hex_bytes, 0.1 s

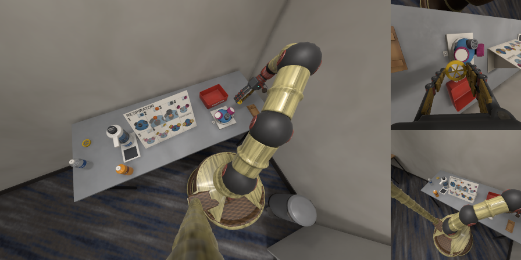R 328 782 602, -48 86 -19, -82 -51 -26, 57. Base. Camera 936, 0 91 41, 100 0 0

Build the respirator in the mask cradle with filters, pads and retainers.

8488268817EB7E77D4A47800800800
